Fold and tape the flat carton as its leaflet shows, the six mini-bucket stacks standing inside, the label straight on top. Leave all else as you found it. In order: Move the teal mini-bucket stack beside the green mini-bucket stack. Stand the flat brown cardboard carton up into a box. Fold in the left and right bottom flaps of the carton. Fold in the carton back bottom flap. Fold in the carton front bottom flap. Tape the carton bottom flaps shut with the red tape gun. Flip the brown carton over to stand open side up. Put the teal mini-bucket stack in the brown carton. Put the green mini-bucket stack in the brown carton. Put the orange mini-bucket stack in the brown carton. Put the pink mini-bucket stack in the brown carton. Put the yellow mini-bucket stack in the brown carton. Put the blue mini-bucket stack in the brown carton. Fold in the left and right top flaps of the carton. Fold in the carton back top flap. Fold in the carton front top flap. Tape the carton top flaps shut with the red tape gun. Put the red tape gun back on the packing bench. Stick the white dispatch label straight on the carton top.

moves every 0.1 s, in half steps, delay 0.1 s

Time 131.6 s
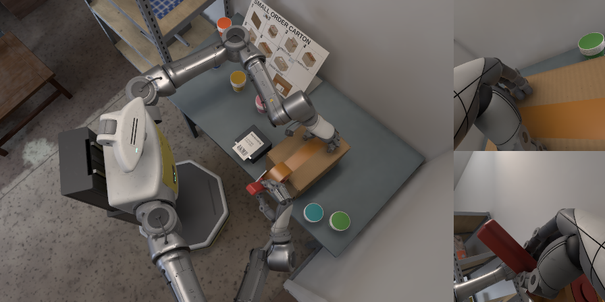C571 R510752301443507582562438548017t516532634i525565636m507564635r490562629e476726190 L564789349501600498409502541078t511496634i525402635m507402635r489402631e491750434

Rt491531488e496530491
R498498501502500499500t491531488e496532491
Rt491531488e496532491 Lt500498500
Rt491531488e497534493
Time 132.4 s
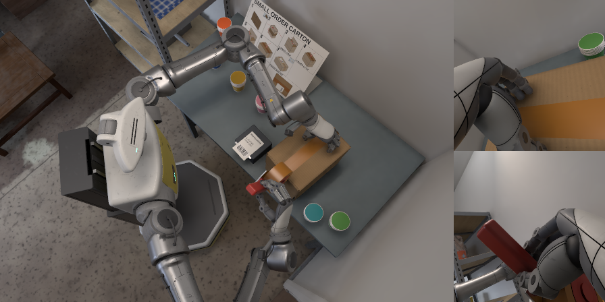C571 R510752301443507582562438548017t516532633i525565636m507564635r490562629e472738186 L564789349501600498409502541078t511496634i525402635m506402635r489402631e491750435

Rt491531488r499499500e495548493
Rt491531488e496548495 Lt500498500
Rt491531488e495554493 Lt500497500
Rt491531488r500498499e494562496
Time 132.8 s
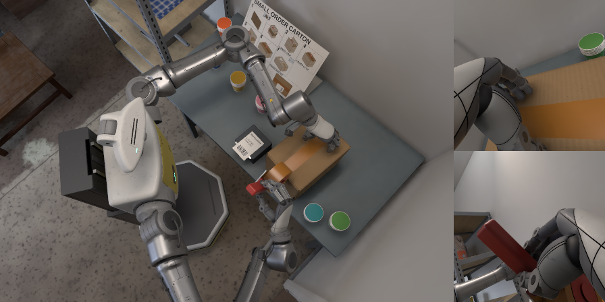C571 R510752301443507582562438548017t516532633i525565636m507564635r489562629e470747184 L564789349501600498409502541078t511496634i525402635m507402636r489402631e491750435

Rt491531488e493572498
Rt491531488e491576499
Rt491531488e493578505
Rt491531488e495582508
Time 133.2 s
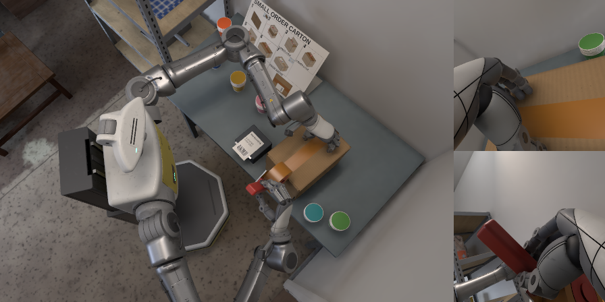C571 R510752301443507582562438548017t516532633i525565636m507564635r489562629e468760183 L564789349501600498409502541078t511496634i525402635m507402636r489402631e491750435

Rt491531488e497558508 Lt500497501
Rt491531488 Lm500500499
Rt491531488i497480492
Rt491531488r500499500
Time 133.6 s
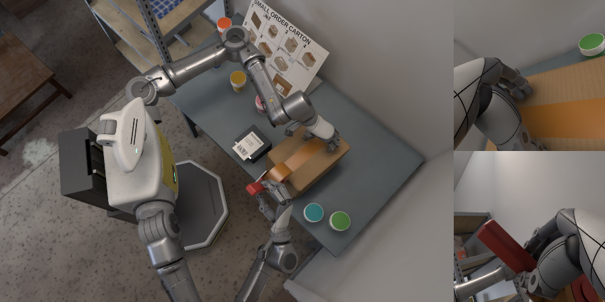C571 R510752301443507582562438548017t516532633i525565636m507564635r489562629e467771184 L564789349501600498409502541078t511496634i525402635m507402636r489402631e491750435

Rt491531487m500495498
Rt491531487
Rt491531487r500498500
Rt491531488i497480491 L497518503
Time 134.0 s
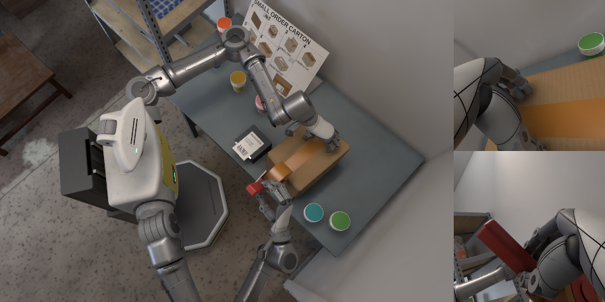C571 R510752301443507582562438548017t516532633i525565636m507564635r489562629e467771184 L564789349501600498409502541077t511496634i525402635m507402635r489402631e491750434

Rt491531488e501502504 Le496514506
Rt491531488r500497499e501498504 Le496510506
R499500503t491531488e501494504 Le496510506
Rt491531488e501492504 Le496512506
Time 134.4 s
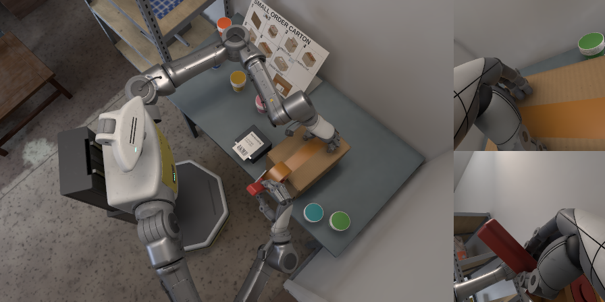C571 R510752301443507582562438548017t516532633i525565635m507564635r489562630e467771185 L564789349501600498409502541077t511496634i525402635m507402635r489402631e491749434

Rt491531488e500490504 Le496510506
Rt491531488m499495498e500488504 Lm500500501e495508504
Rt491531488e500486504 Le493508505
Rt491531488e500484506 Le493506505
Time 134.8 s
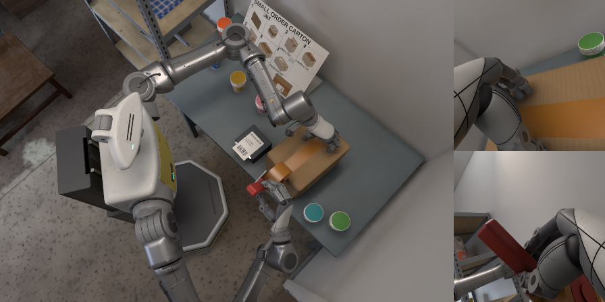C571 R510752301443506582562438548017t516532633i525565635m507564635r489561630e466768185 L564789349501600498409501541077t511496634i525402635m507402635r489402631e491747435

Rt491531488e500484506 Le493504505
Rt491531488e500482506 Le493504503
Rt491531488e500482506 Le493506503
Rt491531488e500482506 Lt501497500m499500500e492506501
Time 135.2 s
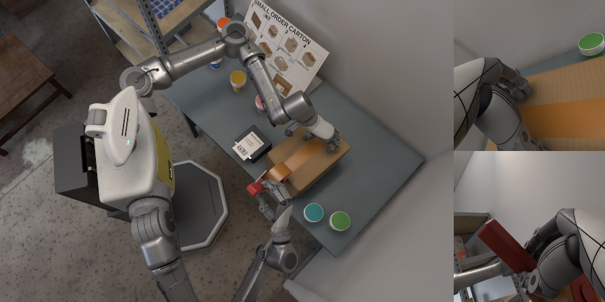C571 R510753301443506582562438548017t516532633i525565635m507564635r489561629e466764186 L564789349501600498409502541077t511496634i525402635m507402635r489402631e490744435

Rt491531488e500484506 Le492504501
Rt491531488i497479492e501484508 Le492506501
Rt491531488e499484509 Le491506499
Rt491531488e499480509 Le491504499
